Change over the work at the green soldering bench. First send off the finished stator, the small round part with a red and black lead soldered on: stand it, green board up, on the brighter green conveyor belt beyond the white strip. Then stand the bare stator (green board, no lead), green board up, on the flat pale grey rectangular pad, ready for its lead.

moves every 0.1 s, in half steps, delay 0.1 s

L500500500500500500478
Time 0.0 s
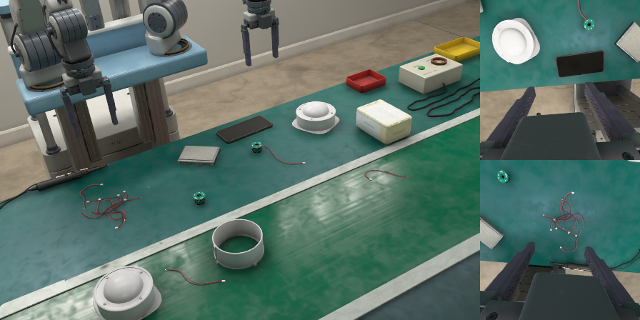C534 R404649519500600500412500452080e370541567 L507651605500600500412500453080e455540624

L495512487499500498500
L488530466498500494500
L480552441495498491500
L474568422492494488500
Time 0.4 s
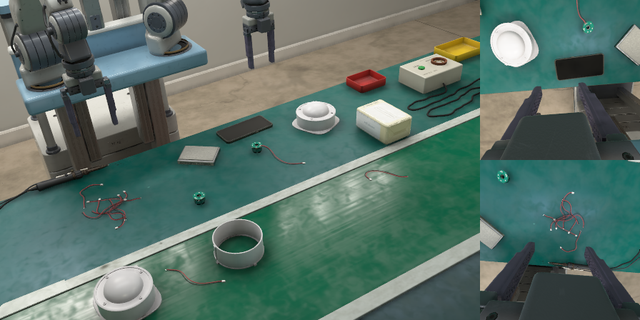C534 R404649519500600500412500452080e370541567 L506654601502600499412501452058e455540623

L470576411487488487500
L468580407485482486500
L468582407480480486500
L469586409479478488500
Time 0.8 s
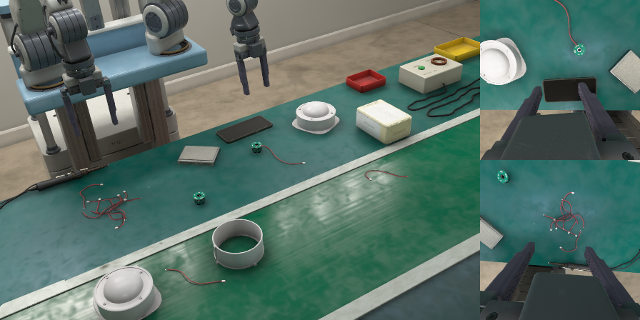C534 R404649519500600500412500452080e370541567 L501668586510599493416505446058e461543615

L474588418478478491500
L481590431479478494500
L487582449484480495500
L490572465489486498500
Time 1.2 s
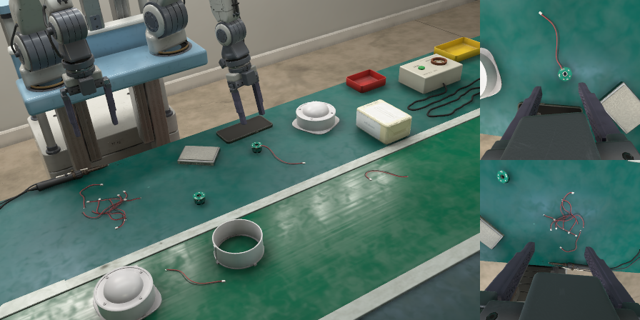C534 R404649519500600500412500452080e370541567 L497684572517597483424502435058e469550600

L497550484493492498500
L501526496
hold
hold
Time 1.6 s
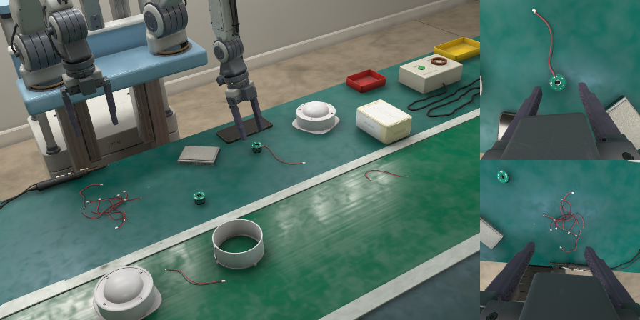C534 R404649519500600500412500452080e370541567 L496692569519596480428500431058e475558591

L500504500
L504518499500498500500
L508536497
L509548497
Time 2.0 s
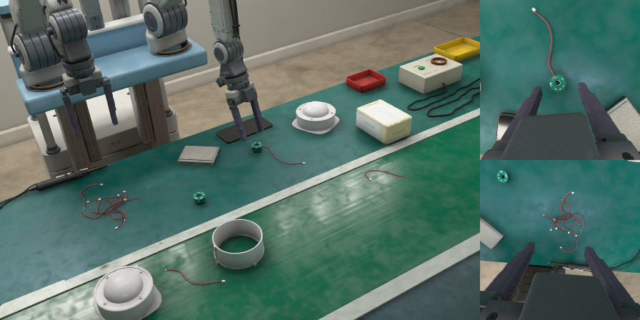C534 R404649519500600500412500452080e370541567 L497694569519596480428500430058e476559590

L509550497
L508542497500498500500
L508532497
L504518499
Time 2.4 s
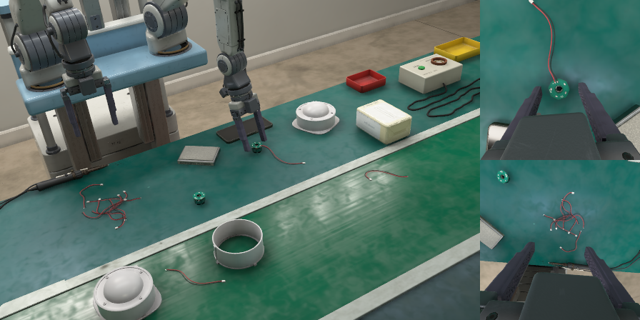C534 R404649519500600500412500452080e370541567 L498702569519596480429500430058e482567585

L502508499
L500502500
hold
hold
L500500500500500500468
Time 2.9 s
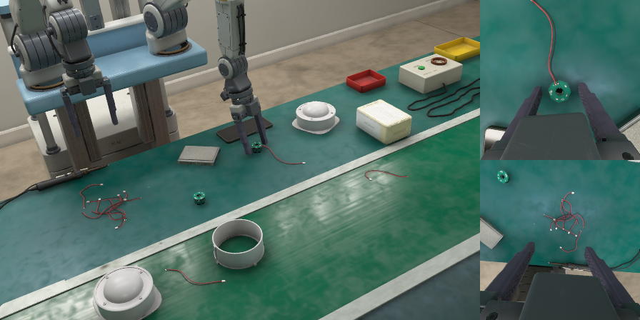C534 R404649519500600500412500452080e370541567 L499704568519596480429500430058e483569584

hold
hold
hold
L500486500
L500460500
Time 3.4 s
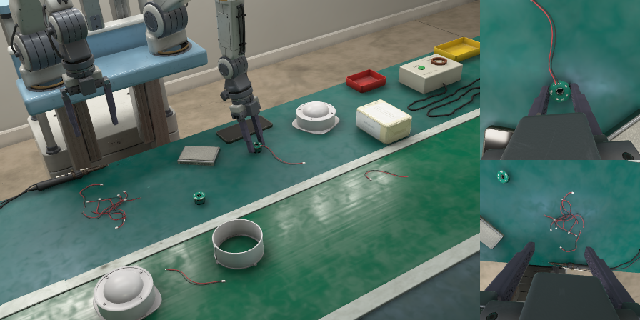C534 R404649519500600500412500452080e370541567 L499704568519596481429500430033e483569584

L502428493500502500490
L506402479500504500500
L514398453500506500500
L525414424500510500500
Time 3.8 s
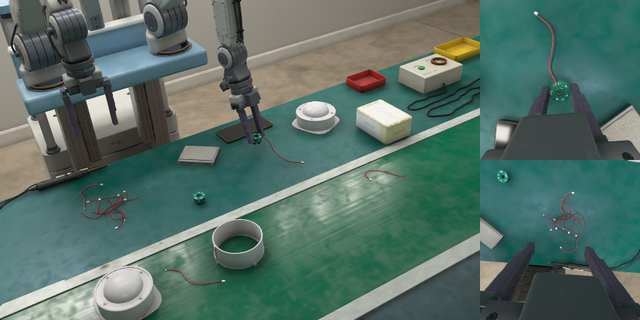C534 R404649519500600500412500452080e370541567 L499693567519596480428500430033e477560590

L531442399500514500500
L536470382500514500500
L538488375500514500500
L539498373500512500500
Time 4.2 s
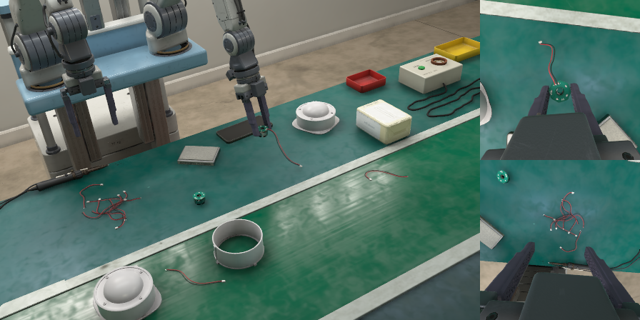C534 R404649519500600500412500452080e370541567 L504681552518596479424500436033e471555591

L539500373498510501500
L539500373497510499500
L541500374497510499500
L541498374499508498500
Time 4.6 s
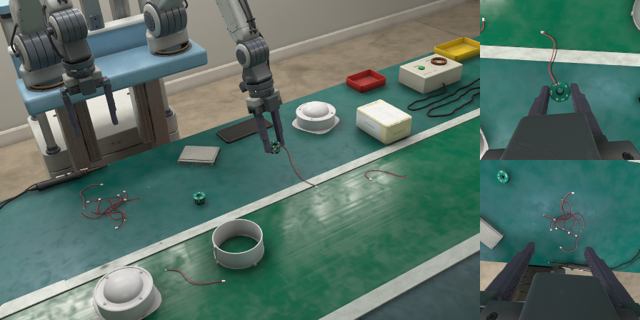C534 R404649519500600500412500452080e370541567 L511681529516596478419500441033e473564582

L541498374500508500500
L539500373500506500500
L538510377497506499500
L538528383497506499500
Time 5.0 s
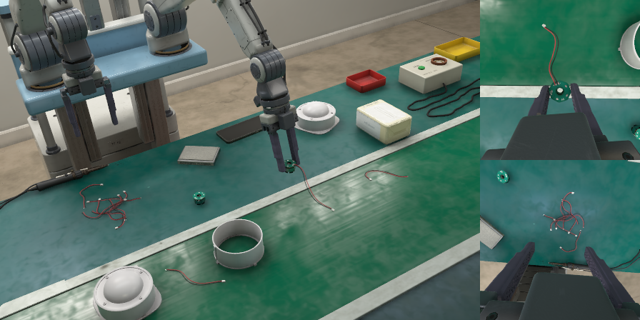C534 R404649519500600500412500452080e370541567 L519681507515596478416500445033e477577571

L533550400
L525572426497504499500
L515582452
L509578476
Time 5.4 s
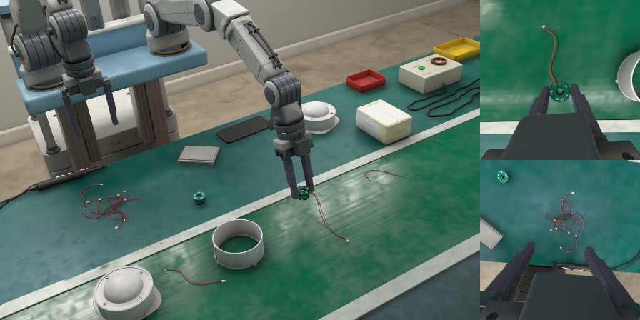C534 R404649519500600500412500452080e370541567 L524689489514596478415500447033e480600562

L504566488
L501548497
L502532499
hold
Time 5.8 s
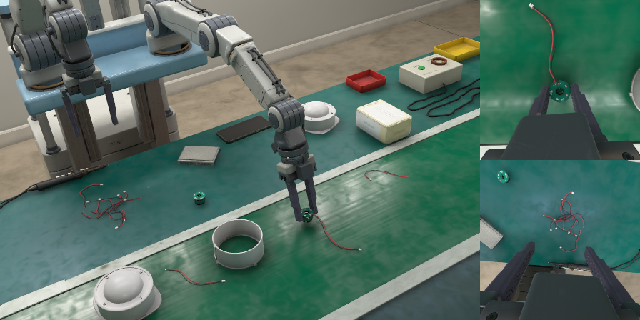C534 R404649519500600500412500452080e370541567 L526702486514596477415500448033e481614560

hold
L500500500
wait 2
L500500500500500500525
hold
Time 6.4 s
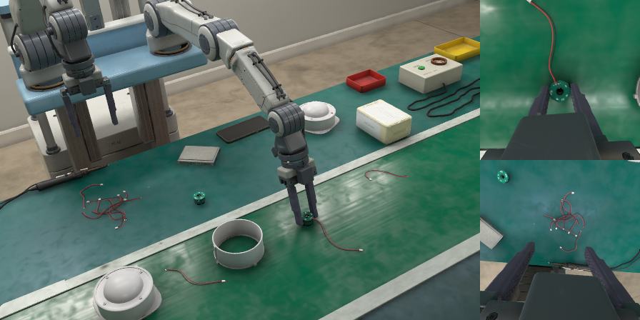C534 R404649519500600500412500452080e370541567 L526704486515596476415500448033e481615559

hold
hold
L498490501
L499468503
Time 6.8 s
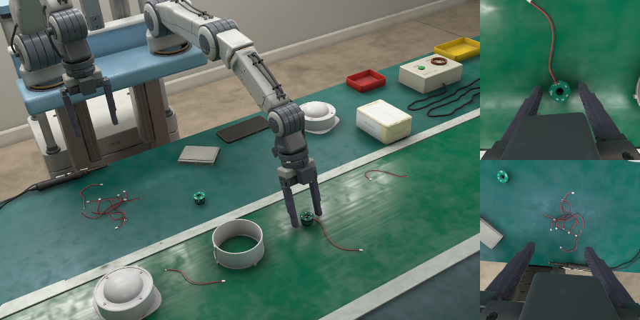C534 R404649519500600500412500452080e370541567 L526704486515596476415500448058e481615559

L493436504
L484406510501498502500
L462396519504498505500
L434406531507498508500
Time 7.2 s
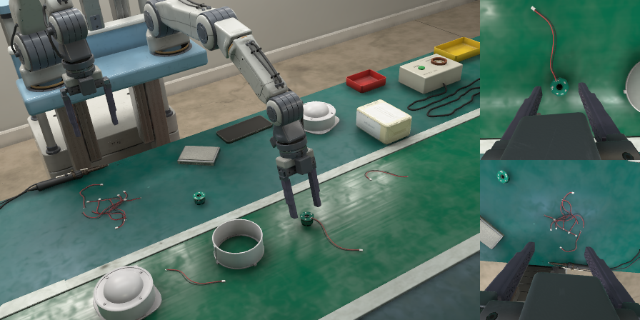C534 R404649519500600500412500452080e370541567 L525695487515596476415500448058e480606560

L407432542510498509500
L388460549512496511500
L378482552512496511500
L373496554514498510500
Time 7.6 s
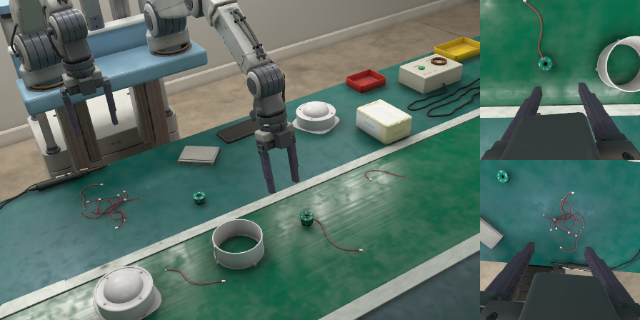C534 R404649519500600500412500452080e370541567 L510681493510598481416498446058e473586563

L373500554514500510500
L373502556516500509500
L375502555515500507500
L375504555515502507500
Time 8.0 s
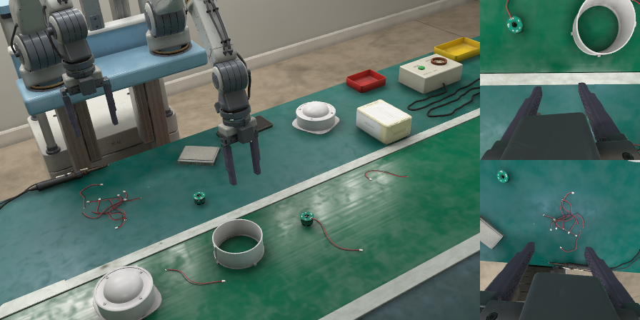C534 R404649519500600500412500452080e370541567 L488681502505599489416498445058e463575566

L380514551513504506500
L391530546512506504500
L415546535510506503500
L449556524
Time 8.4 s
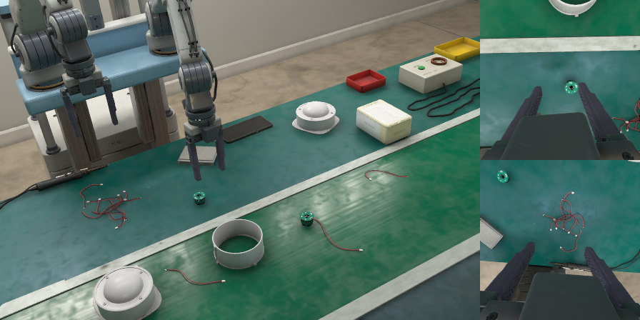C534 R404649519500600500412500452080e370541567 L467683511501600497415499447058e453570566

L477552512505502502500
hold
L498512501
hold
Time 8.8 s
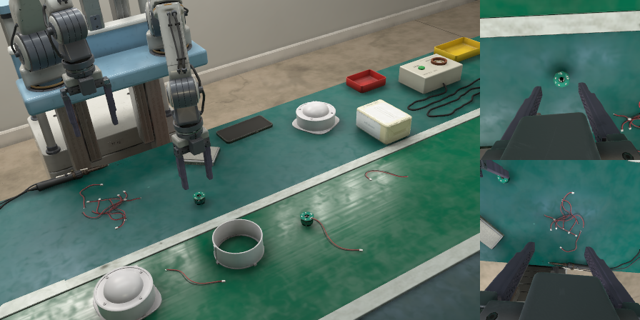C534 R404649519500600500412500452080e370541567 L460691514500600500415500448058e451574563

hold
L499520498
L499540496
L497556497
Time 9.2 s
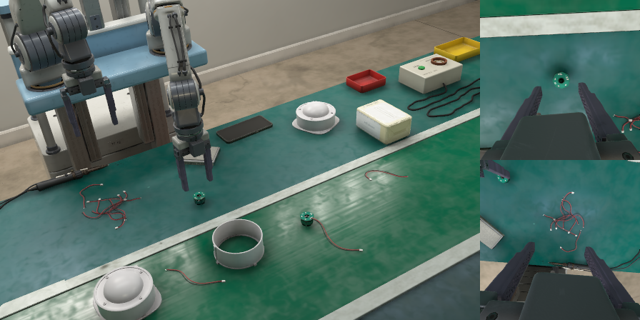C534 R404649519500600500412500452080e370541567 L460693514500600500414500448058e451574563

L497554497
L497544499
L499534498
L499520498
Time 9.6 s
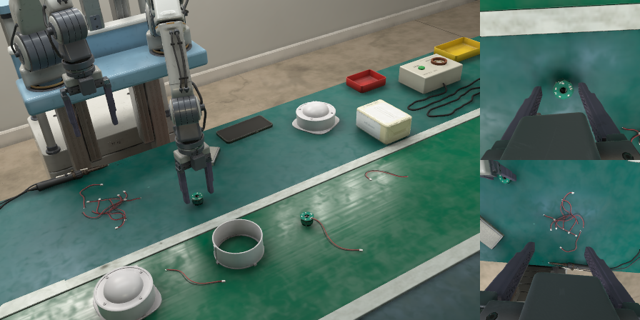C534 R404649519500600500412500452080e370541567 L459702514500600501414500448058e451581559

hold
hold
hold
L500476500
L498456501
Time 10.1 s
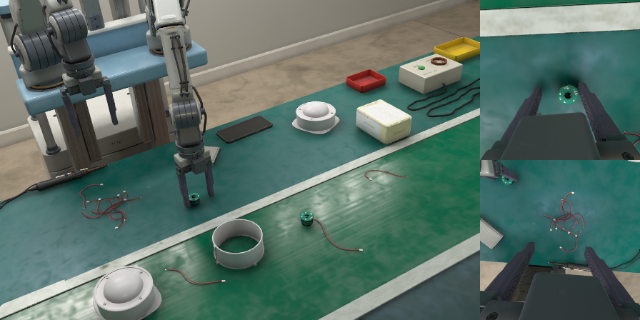C534 R404649519500600500412500452080e370541567 L459704514500600500414500448058e451582558

L489450498
L480466496
L480502496
L487530498
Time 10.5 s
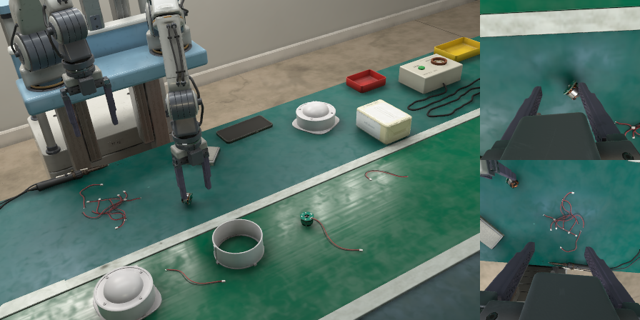C534 R404649519500600500412500452080e370541567 L458697513500600500414500448058e450578560

L494544500
L497538499
L500522500
hold
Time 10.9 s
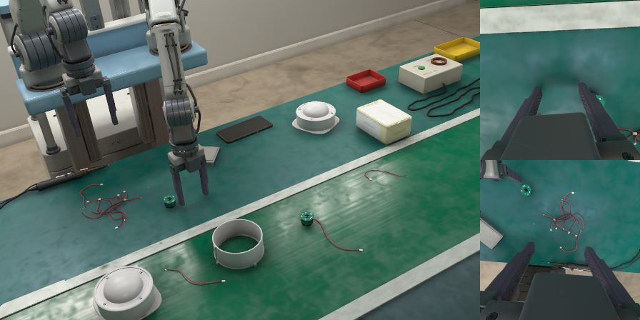C534 R404649519500600500412500452080e370541567 L456703513500600501414500448058e449582558

hold
L500500500
hold
L500496500
L500478500
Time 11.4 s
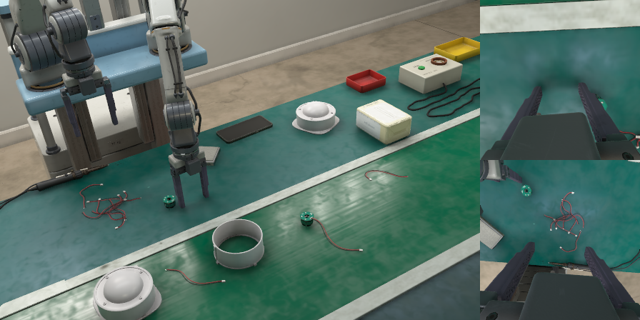C534 R404649519500600500412500452080e370541567 L456704513500600500414500448058e449583557

L494456500
L470444498
L442448499
L425474496
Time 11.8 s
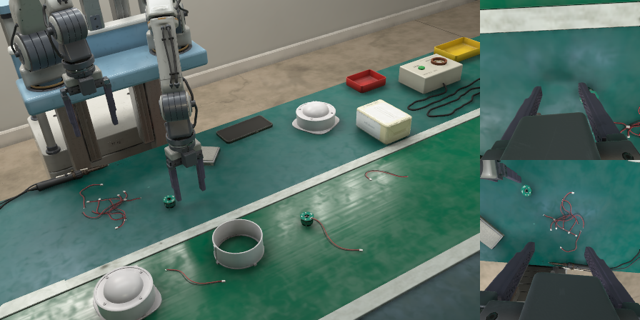C534 R404649519500600500412500452080e370541567 L453697513500600500414500448058e448578560

L423504499
L442534499
L466548499
L487546500
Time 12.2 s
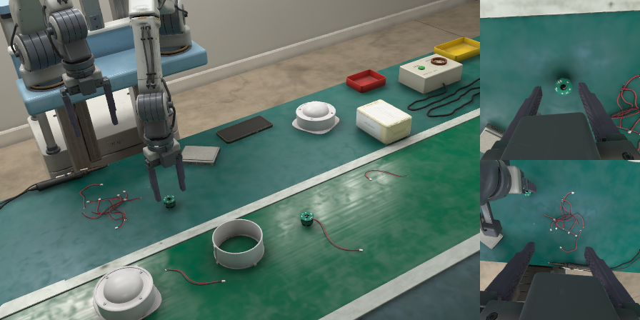C534 R404649519500600500412500452080e370541567 L441698512500600501415501448058e440577560

L496536499
L500520500
L500510500
hold
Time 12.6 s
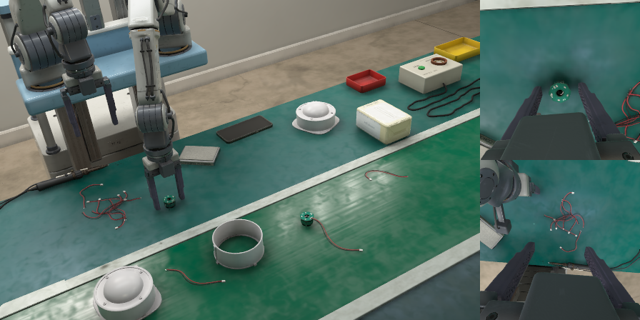C534 R404649519500600500412500452080e370541567 L440704512500600501414500448058e439582557

hold
L500500500500500500468
hold
hold
hold
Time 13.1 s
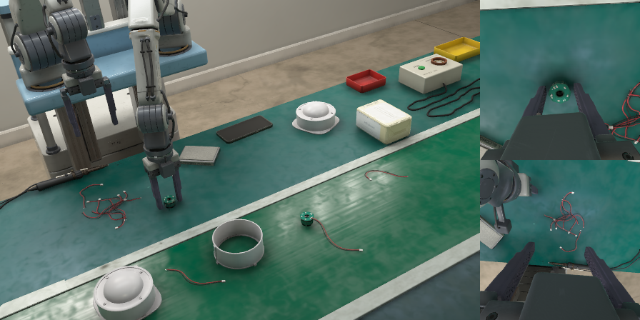C534 R404649519500600500412500452080e370541567 L440704512500600501414500448034e439582557

L500494500
L501472502
L503446508498500501490
L510422530
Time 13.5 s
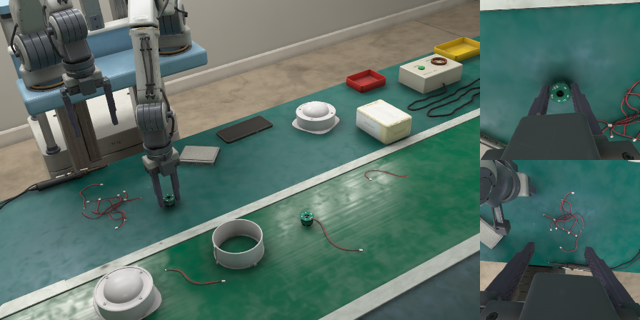C534 R404649519500600500412500452080e370541567 L440702512500600500414500448034e439581557

L519416561
L527434592
L532460614502500499500
L538484624
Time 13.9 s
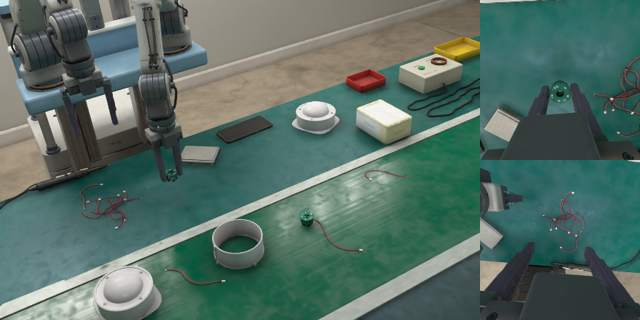C534 R404649519500600500412500452080e370541567 L444689523500600499414499448034e441568566

L539494628
L539500628
L538504629
L534516619
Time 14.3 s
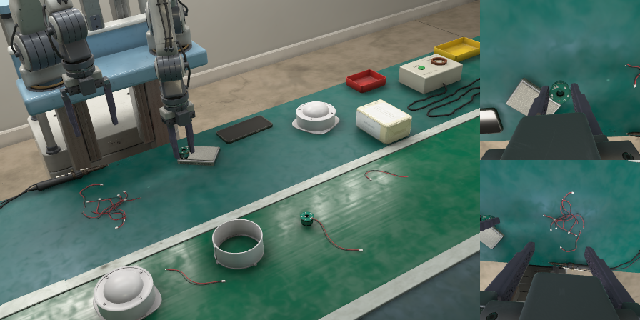C534 R404649519500600500412500452080e370541567 L450688546500600500414500448034e445558576

L530530602
L523546573
L514554546
L506550523
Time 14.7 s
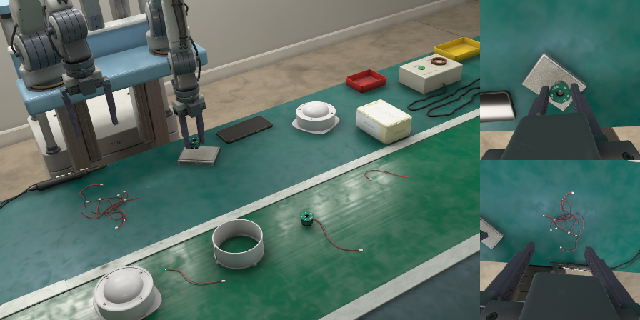C534 R404649519500600500412500452080e370541567 L455693563500600500415500448034e451557579

L503540508
L501524502
hold
hold
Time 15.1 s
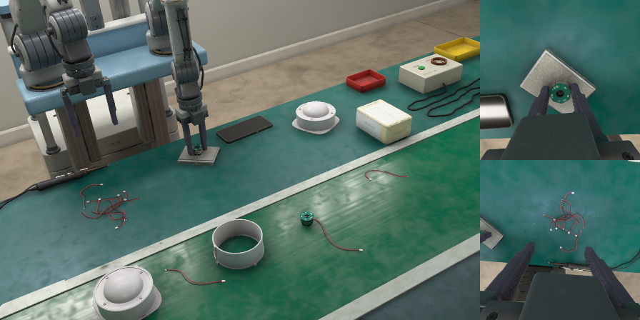C534 R404649519500600500412500452080e370541567 L456700565500600500415500448034e454563573

L500500500
hold
L500500500500500500525
hold
hold
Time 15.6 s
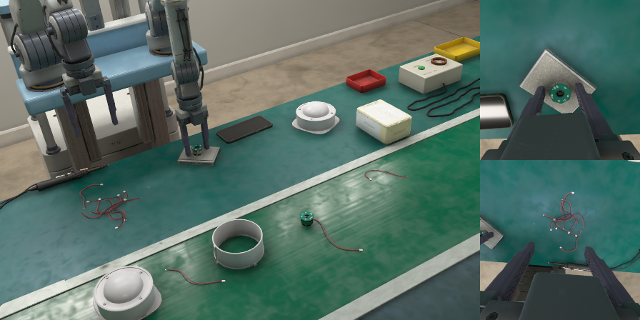C534 R404649519500600500412500452080e370541567 L456700565500600500414500448059e454563572

hold
L500496500
L500480500
L500458500
L500430500
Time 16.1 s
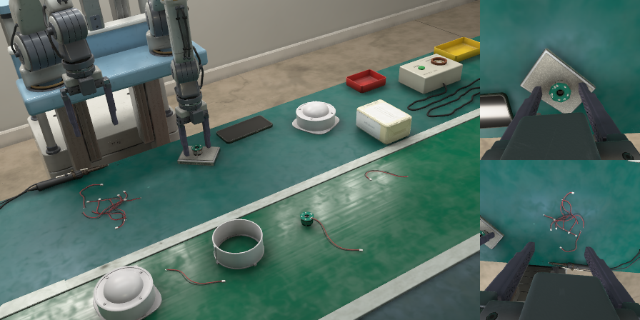C534 R404649519500600500412500452080e370541567 L456698565500600500414500448059e453562573

L500410500
L500398500
L500398500
L500408500
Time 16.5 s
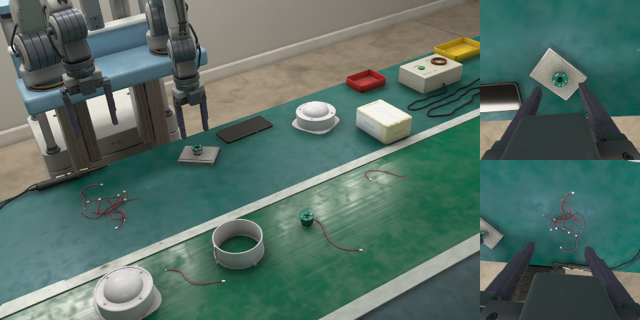C534 R404649519500600500412500452080e370541567 L456683565500600500414500448059e450551586

L500422500
L500452500
L500478500
hold
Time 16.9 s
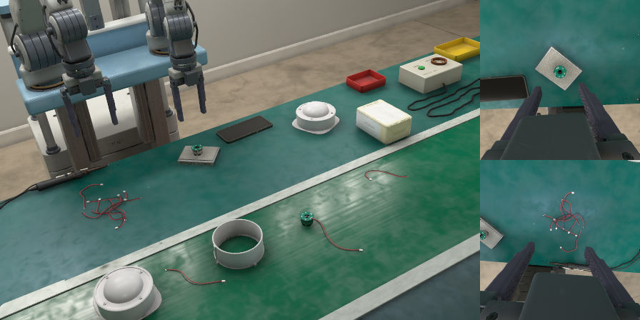C534 R404649519500600500412500452080e370541567 L456670565500600500414500448059e446544601

hold
hold
L500500500
hold
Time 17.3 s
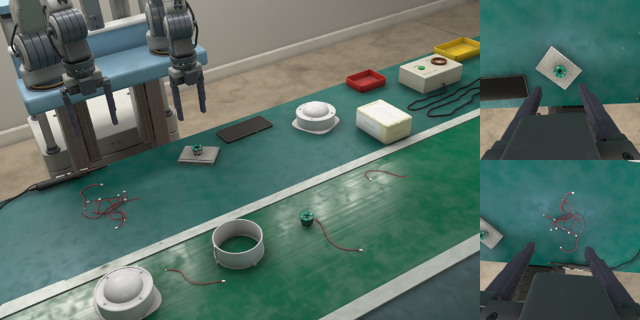C534 R404649519500600500412500452080e370541567 L456670565500600500414500448059e446543601

hold
hold
hold
hold
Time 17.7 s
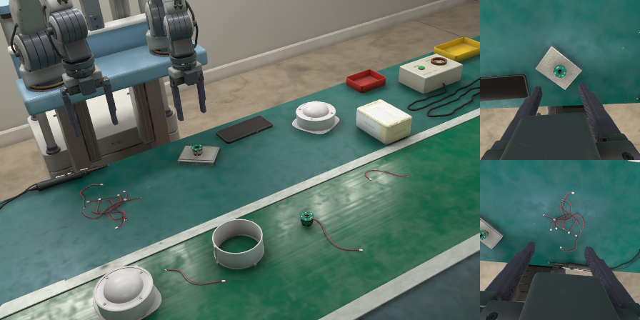C534 R404649519500600500412500452080e370541567 L456670565500600500414500448059e446543601

done
